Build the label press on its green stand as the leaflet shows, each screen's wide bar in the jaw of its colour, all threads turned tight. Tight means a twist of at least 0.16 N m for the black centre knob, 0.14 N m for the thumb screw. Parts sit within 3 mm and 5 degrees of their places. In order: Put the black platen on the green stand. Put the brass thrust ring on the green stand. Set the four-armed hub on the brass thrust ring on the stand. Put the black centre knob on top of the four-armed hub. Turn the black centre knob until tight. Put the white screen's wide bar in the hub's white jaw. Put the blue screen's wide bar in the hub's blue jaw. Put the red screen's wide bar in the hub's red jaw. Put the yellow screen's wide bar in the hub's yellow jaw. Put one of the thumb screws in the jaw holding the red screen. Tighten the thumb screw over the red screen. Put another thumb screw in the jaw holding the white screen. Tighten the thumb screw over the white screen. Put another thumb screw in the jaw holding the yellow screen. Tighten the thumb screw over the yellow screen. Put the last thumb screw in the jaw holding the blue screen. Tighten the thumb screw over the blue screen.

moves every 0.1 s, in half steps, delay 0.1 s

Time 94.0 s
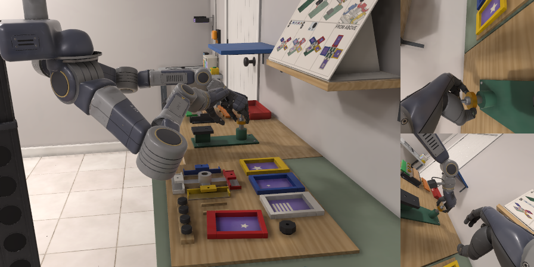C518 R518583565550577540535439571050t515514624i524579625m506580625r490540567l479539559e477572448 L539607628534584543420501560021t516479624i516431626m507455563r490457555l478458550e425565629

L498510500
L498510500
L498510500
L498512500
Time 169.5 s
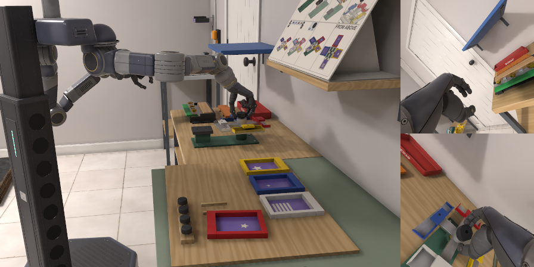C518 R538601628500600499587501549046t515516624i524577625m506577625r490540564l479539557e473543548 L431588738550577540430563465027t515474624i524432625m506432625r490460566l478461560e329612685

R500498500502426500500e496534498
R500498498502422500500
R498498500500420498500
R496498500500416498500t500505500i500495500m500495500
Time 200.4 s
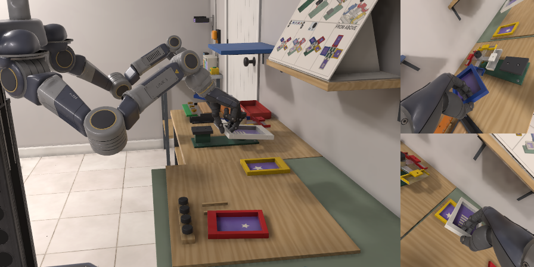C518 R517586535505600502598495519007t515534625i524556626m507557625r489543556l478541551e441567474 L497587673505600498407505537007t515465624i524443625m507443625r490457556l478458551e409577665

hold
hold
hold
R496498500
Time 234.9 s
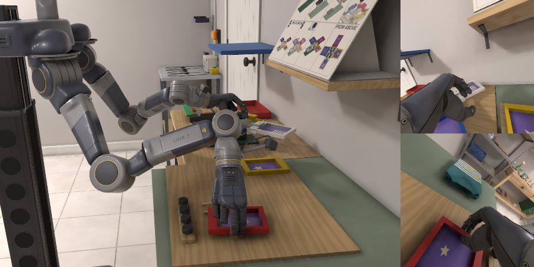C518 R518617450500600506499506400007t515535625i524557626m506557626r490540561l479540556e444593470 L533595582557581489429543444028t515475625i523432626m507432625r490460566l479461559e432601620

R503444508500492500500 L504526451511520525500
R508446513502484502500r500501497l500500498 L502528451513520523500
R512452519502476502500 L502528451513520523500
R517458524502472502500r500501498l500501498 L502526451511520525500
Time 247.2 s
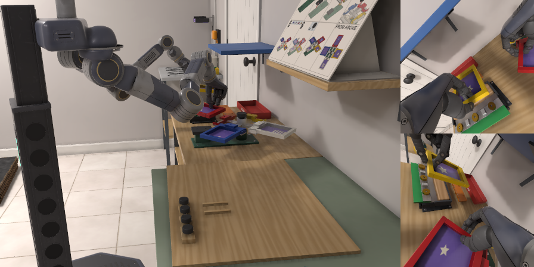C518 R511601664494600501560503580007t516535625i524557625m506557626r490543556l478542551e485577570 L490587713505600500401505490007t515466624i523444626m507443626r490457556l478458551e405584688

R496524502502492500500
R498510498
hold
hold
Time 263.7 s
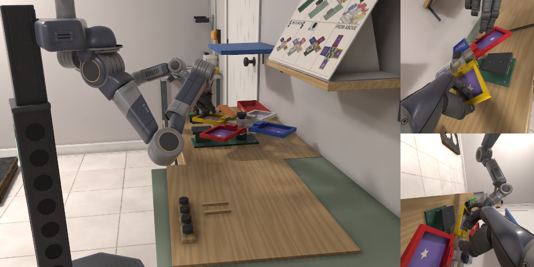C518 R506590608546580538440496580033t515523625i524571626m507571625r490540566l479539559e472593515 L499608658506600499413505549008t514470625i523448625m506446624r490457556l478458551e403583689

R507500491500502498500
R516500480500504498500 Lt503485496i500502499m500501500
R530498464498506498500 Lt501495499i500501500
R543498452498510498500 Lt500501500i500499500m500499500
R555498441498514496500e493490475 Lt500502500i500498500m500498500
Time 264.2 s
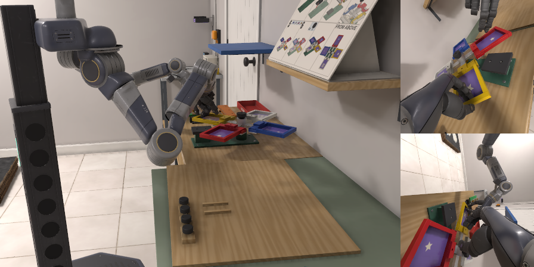C518 R510590603549580536443498582033t515523625i524571626m507571625r490540566l479539559e471593512 L499608658506600499413506549009t514471626i523448625m507446625r490457556l478458551e403583689

R564498432497516494500e492488471 Lt500502500i500496500m500496500
R564498430495516495500 L500494496t501502499i500495500m500495500
R562498432496516497500 L500488498t501506498i500485500m500488500r500500503l500501501
R562498434495516495500 L498474500t502504498m500489500r500501504l501502505
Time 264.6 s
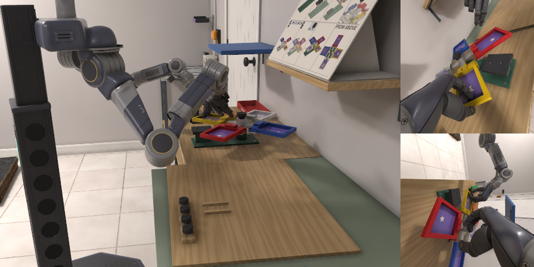C518 R525590589555579528453502588033t515523625i524571626m507571625r490540566l479539559e470591507 L500607657506600499413506549019t514477625i523444625m507441624r490457556l478458551e404582689

R563498436495514495500 L496464498i501490501m500492501r500502507l500501504
R562498434495516495500e504482479 L492456499t500497500r500501504l500501503
R562496434497516494500 L486452498502496496500t500498501i500497501m500497501r499499503l500500502
R557496439497514494500 L471460497501492488500i500498500r500500502
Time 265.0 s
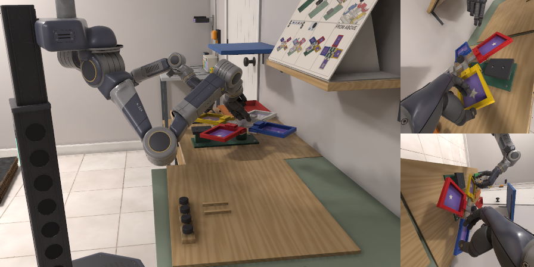C518 R539590574561577519464506593033t515523625i524571626m507571625r490540566l479539559e470588503 L499600657506600499413506548032t515479624i524431626m507431625r490459563l478460556e405579691

R546498448498512496500 L457472495500488482500r500500502l500500502e448524504
R532498464498508496500 L443486495497484476500e427544493
R518498480498506498500 L437494494499480472500i500499500r500500502l500500502
R507498491 L445492493499480472500r500501501l501500501
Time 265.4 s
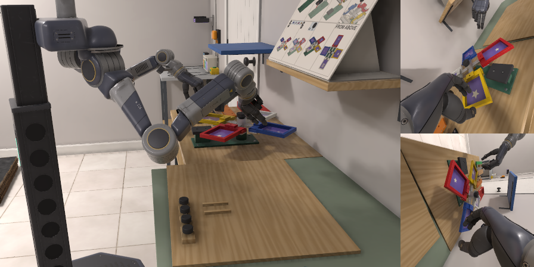C518 R549590564564576513471508595033t515523625i524571626m507571625r490540566l479539559e470586501 L490594656522598500410520539034t515478625i524429626m507429625r490459565l478460558e389589689

L459484493499480472500r500501501l501500501
L485480496499480472500
L510480501499482472500l500501501
L533488504499482472500
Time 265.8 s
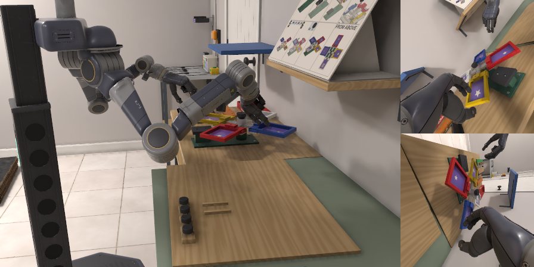C518 R549589563564576512472508596033t515523625i524571626m507571625r490540566l479539559e471586501 L485591655542591504412540525034t515478625i524429626m507429625r490460566l479460559e379600679

R498498500 L547496504499480472500
L549500504499480472500
L543500505499484476500
L531500504500488482500
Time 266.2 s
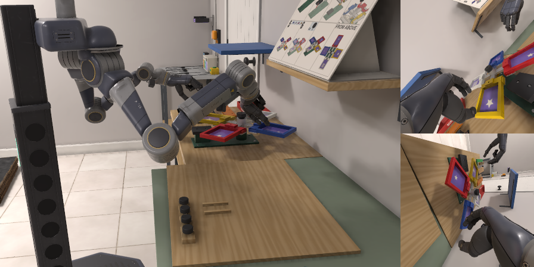C518 R550589563564576512472508596033t515523625i524571626m507571625r490540566l479539559e471586501 L495589656559580510419557512034t515478625i524429626m507429626r490460566l478461560e381606668

L518500502501492488500
L506500501
hold
hold
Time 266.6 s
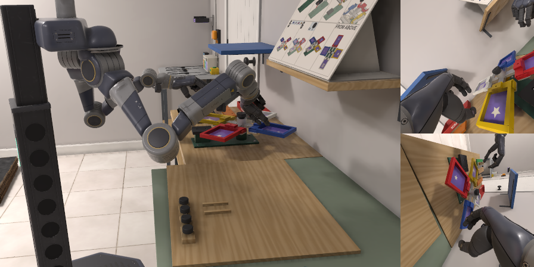C518 R549589563564576512472508596033t515523625i524571626m507571625r490540566l479539559e471586501 L499589657563576513423563508034t515478625i524429626m507429625r490460566l478461560e381608665

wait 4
B499500495
B496501481
R498496500 B491503463
R496496498 B487504449
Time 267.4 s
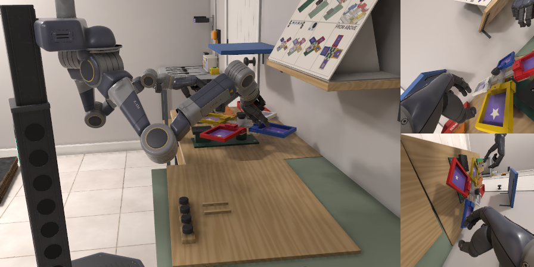C518 R548590557564576510475508597033t515523625i524571626m507571625r490540566l479539559e465586496 L501590653564576511423563511034t515478625i524429626m507429625r490460566l478461560e384608665

B486504444
B488503449
B492502463
B496501482
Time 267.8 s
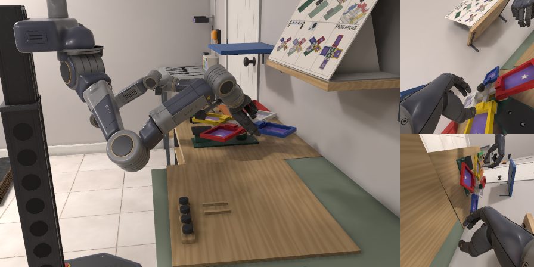C518 R536589530565576500491508599033t515523625i524571626m507571625r490540566l479539559e446586484 L505589632565576501426563523034t515478625i524429626m507429625r490460566l478461560e392608663

B499501492
B499500488
B497499476
B495498465
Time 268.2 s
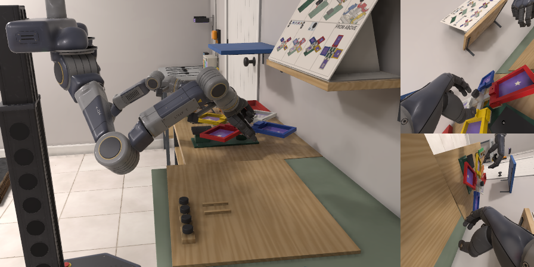C518 R534589524565576497495508600033t515523625i524571626m507571625r490540566l479539559e441586481 L507590627565576498427563526034t515478625i524429626m507429625r490460566l478461560e395608662

B493498455
B492498446
B491498438
B491498432
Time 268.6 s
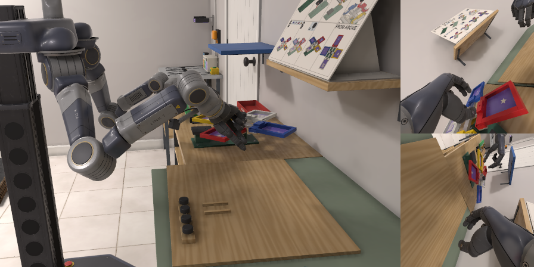C518 R522589500564576488509508599033t515523625i524571626m507571625r490540566l479539559e422586470 L510589605564576489431563537034t515478625i524429626m507429626r490460566l478461560e405608656

B490498427
B489497423
B489497421
B489497421
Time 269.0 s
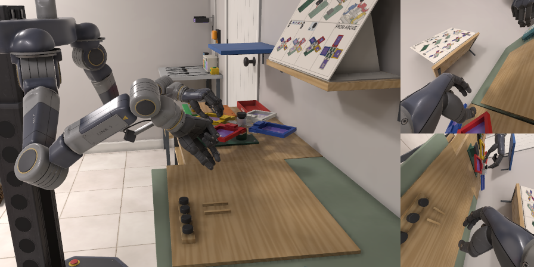C518 R497589467559576474531508595033t515523625i524571626m507571625r490540566l479539559e393586460 L509590573559576475441563551034t515478625i524429626m507429626r490460566l478461560e418608645

B489498423
B489498426
B490498430
B491498435
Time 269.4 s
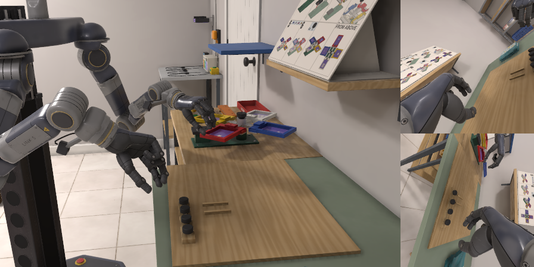C518 R464589440552576461552508585033t515523625i524571626m507571625r490540566l479539559e362586458 L500589540552576462455563563034t515478625i524429626m507429626r490460566l478461560e428608632

B492498442
B494498451
B495498461
B496499472
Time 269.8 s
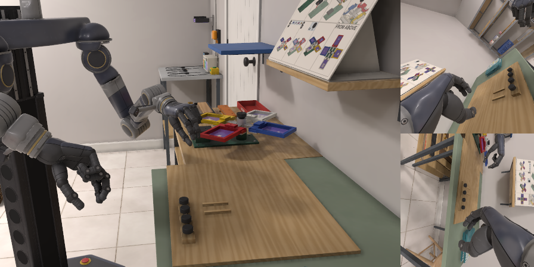C518 R437589426545576453566508575033t515523625i524571626m507571625r490540566l479539559e341586460 L489589519545576454466563570034t515478625i524429626m507429625r490460566l478461560e434608622

B497499482
hold
hold
hold
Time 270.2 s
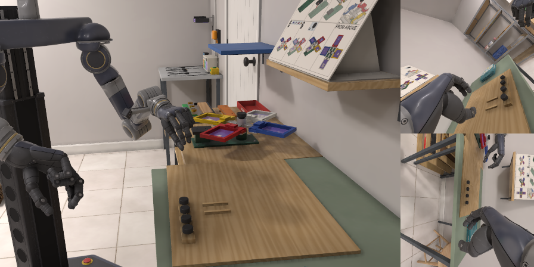C518 R429589423542576451569508572033t515523625i524571626m507571625r490540566l479539559e337586460 L486589513543576452469563571034t515478625i524429626m507429625r490460566l478461560e434608619

hold
hold
hold
L500500498500496502500
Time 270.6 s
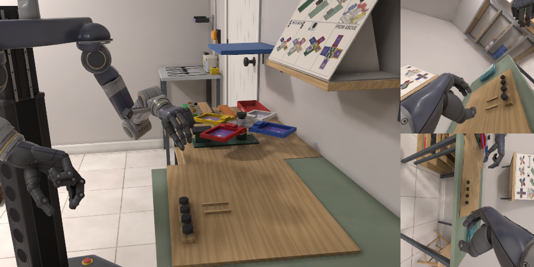C518 R430589423542576451569508572033t515523625i524571626m507571625r490540566l479539559e337586460 L486589513543576452469563571034t515478625i524429626m507429625r490460566l478461560e434608620

L499504494501492506500
L499510488503488510500
L500512482505484511500
L499516476508478515500
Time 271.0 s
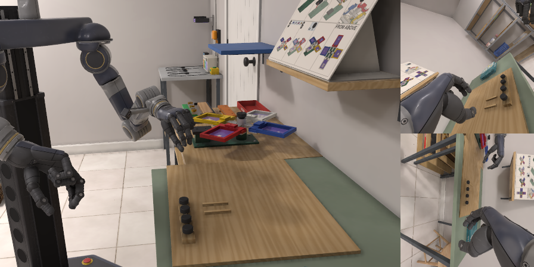C518 R430589423542576451569508572033t515523625i524571626m507571625r490540566l479539559e337586460 L486591511542579456461560570034t515478625i524429626m507429626r490460566l478461560e436608614

L501518472506474519500
L500518470506472519500
L500516470508472519500
L501516472508472519500
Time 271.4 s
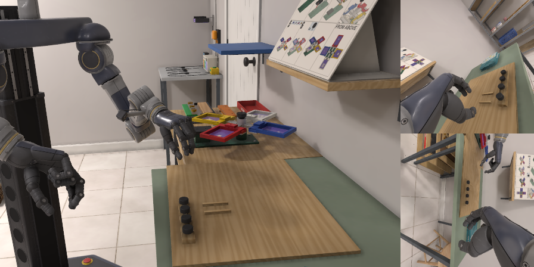C518 R430589423542576451569508572033t515523625i524571626m507571625r490540566l479539559e337586460 L486596505538587468440549563034t515478625i524429626m507429626r490460566l478461560e443605603

L501516472506472519500
L500516470506472519500
L500514468506472519500
L502512468508472519500
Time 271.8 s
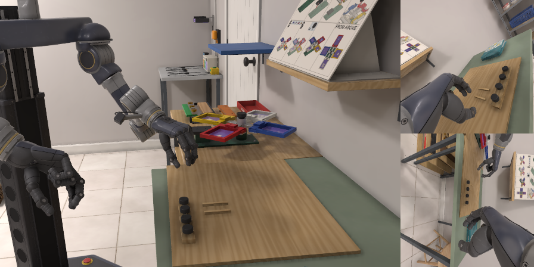C518 R430589423542576451569508572033t515523625i524571626m507571625r490540566l479539559e337586460 L486600498529594480422535551034t515478625i524429626m507429626r490460566l478461560e448599589

L502510468508472519500
L502510468506474519500
L500514470507474521500
L501520474507472521500
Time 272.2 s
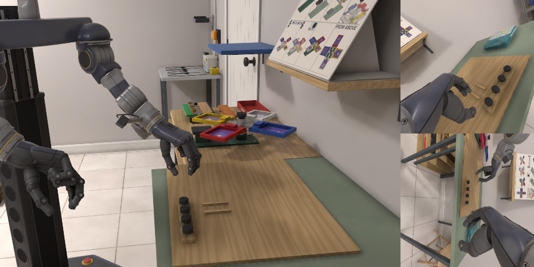C518 R430589423542576451569508572033t515523625i524571626m507571625r490540566l479539559e337586460 L486603491518598491408520535034t515478625i524429626m507429626r490460566l478461560e450591575

L501524478506472519500
L504522481506474517500
L502520486506478515500
L501514490503486510500
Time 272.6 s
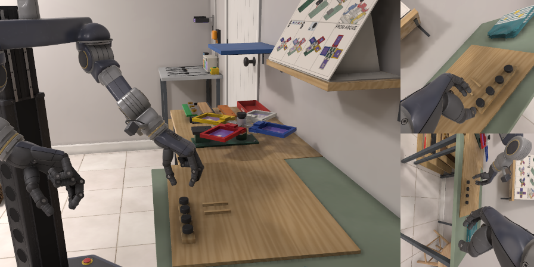C518 R430589423542576451569508572033t515523625i524571626m507571625r490540566l479539559e337586460 L486608486504600498401504516034t515478625i524429626m507429626r490460566l478461560e448584565

L500508496503492506500
hold
L500498502500498500500
hold
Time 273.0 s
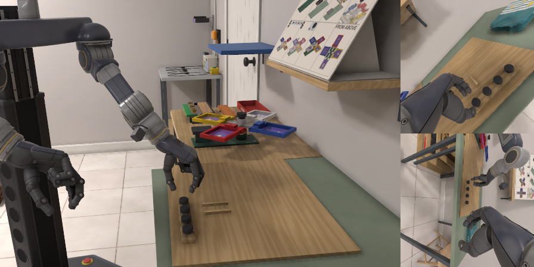C518 R430589423542576451569508572033t515523625i524571626m507571625r490540566l479539559e337586460 L486610485500600500401500510034t515478625i524429626m507429626r490460566l478461560e447582562

hold
L500506502
L500514502
L500524504
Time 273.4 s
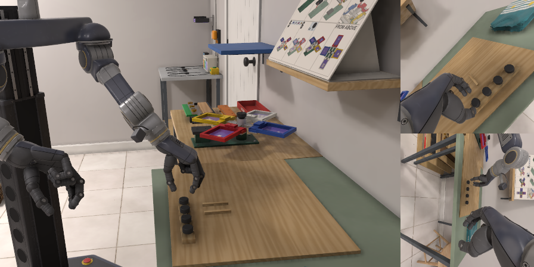C518 R430589423542576451569508572033t515523625i524571626m507571625r490540566l479539559e337586460 L486611485500600500400500510034t515478625i524429626m507429626r490460566l478461560e447582562

L500530504
L500532504
L500528502t500494500i500505500m500505500
L498518502498502500500t500493500i500506500
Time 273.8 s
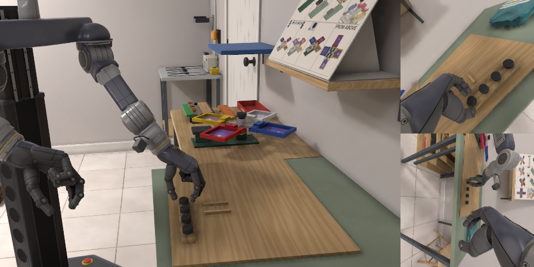C518 R430589423542576451569508572033t515523625i524571626m507571625r490540566l479539559e337586460 L487618485500600500400500510032t515477625i524430626m507430626r490460566l478461560e446585564

L498510502i500506500m500506500
Lt500494500i500506500m500506500
Lt500495500i500506500m500506500
Lt500500499m500501499
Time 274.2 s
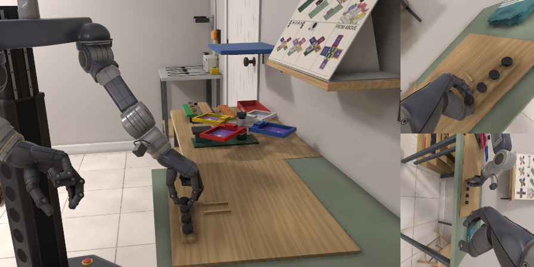C518 R430589423542576451569508572033t515523625i524571626m507571625r490540566l479539559e337586460 L487619485500600500401500511020t515472625i524437626m507436626r490460566l478461560e446585564

Lt500493498i500503499m500503499l501500499
Lt501487496i499504498m499504498r500500497l501499498
Lt501485496m499505498l501500497
R500498504 Lt501489497r500500497l501500497
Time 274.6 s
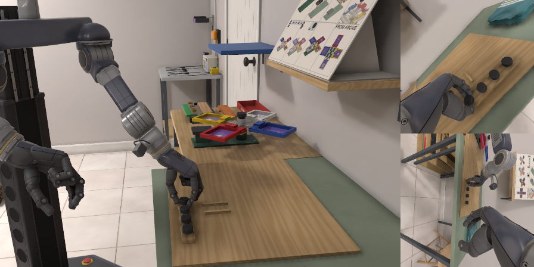C518 R430589423542576451569508572033t515523625i524571626m507571625r490540566l479539559e337586460 L486620485500600500401500511019t515470624i524437626m506436626r490460564l479461558e446585564

R509500511502502502500 L500494504m500505498r500500497l501500497
R521504520506504503500 L500490504r500500497e508492497
R536510534511506505500 L500480502500498500500r500500497l500500498e509486495
R552516546515510508500 L500470502i499505498r500500497l500500498
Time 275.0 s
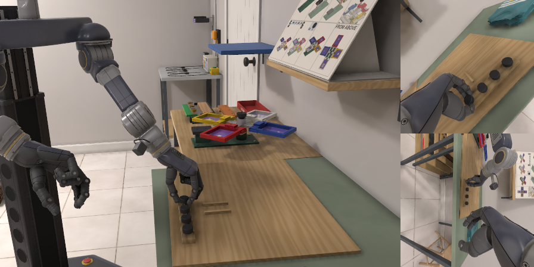C518 R434591427539579453571506570033t515523625i524571626m507571625r490540566l479539559e340585460 L487618485500600500401500510019t515470624i524437626m506437626r490460561l479461555e447584564

R567520556520512512500 L498458504t501489497i499506498l500500498
R574520563522514511500 L497450508r500499498l500499498
R577522567524516511500 L491444521498500496500m500506498
R576524565524516513500e568484494 L480442537495500491500t501488497r499499498l500499499
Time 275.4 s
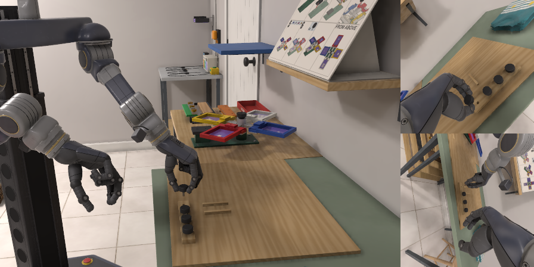C518 R449596440527589464577502563033t515523625i524571626m507571625r490540566l479539559e352584458 L486607486501600499400501510019t515470624i524437625m506437626r491460558l479460552e448583564

R576522565522514513500e568482496 L471446556490500485500r499499499l500499499
R576522565522514511500e571484501 L465454573488500481500t501486496i499507498m500507497
R576522565524514511500 L468464586485500480500r500499499l500499499
R576522563524514511500 L479472593485500478500r500499499
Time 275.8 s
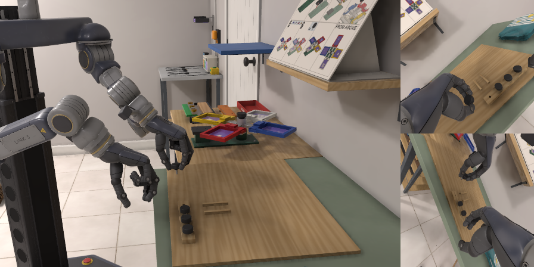C518 R466602454514596478584500555033t515523625i524571626m507571625r490540566l479539559e368580458 L480597500515598490402516509018t515470624i524437625m507437625r490459557l478459551e448592575

R576524565522516511500 L501480593485500476500r500498499
R574524563522516511500 L523486590485500476500
R568522558521514509500 L541490588485500476500e473544594
R558518549517510508500 L554488582485500476500
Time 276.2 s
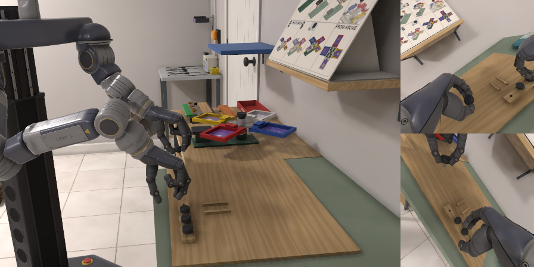C518 R481607468503600493589500545033t515523625i524571626m507571625r490540566l479539559e384577463 L485593519532592478406534506018t515470624i524437625m507437625r490457556l478458551e443603595

R541514535513508506500 L562486579485498478500
R525506523508506503500 L564486575485498478500
R511502511 L556486566485500478500
L547488557488500481500
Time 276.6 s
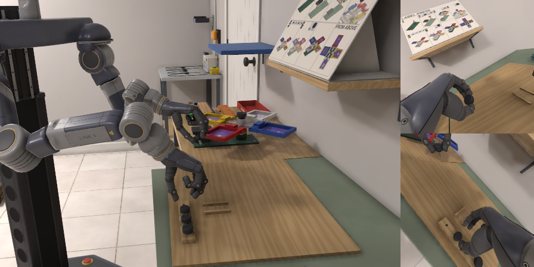C518 R488610473500600500591500541033t515523625i524571626m507571625r490540566l479539559e391575467 L499590535547583469413550501018t515470624i524437625m507437625r490457556l478458551e430611609

L535490542490500485500
L521494526495500491500
L509496511
L502498504498500498500
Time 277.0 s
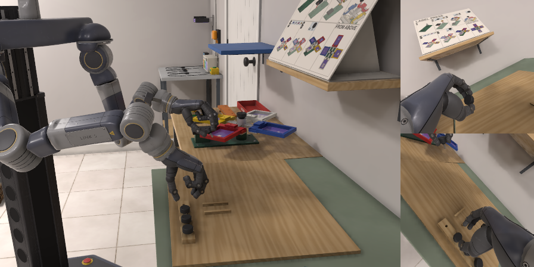C518 R488610473500600500591500541033t515523625i524571626m507571625r490540566l479539559e391575467 L504589541552578465417556499018t515470624i524437625m507437625r490457556l478458551e424613612

hold
hold
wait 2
R496498500 L498500500
hold
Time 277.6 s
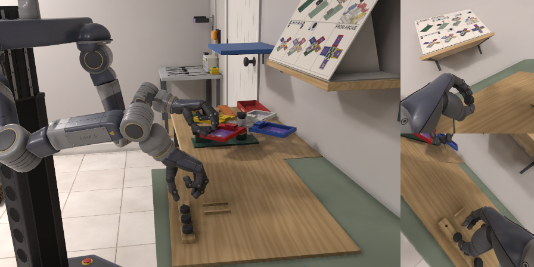C518 R488610473500600500591500541033t515523625i524571626m507571625r490540566l479539559e390575467 L504589541553577464417556499018t515470624i524437625m507437625r490457556l478458551e423613612

L498500500
R498498500 L498500500
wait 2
R498506500
R496512500
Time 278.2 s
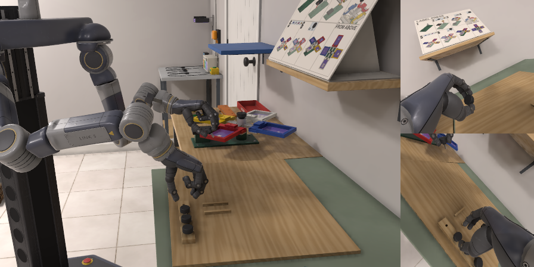C518 R488610473500600500591500541033t515523625i524571626m507571625r490540566l479539559e390575467 L504589541553577464417556499018t515470624i524437625m507437625r490457556l478458551e423613612

R494524501
R494530501e494508501
R496532500
R498528500t500505500i500495500m500496500
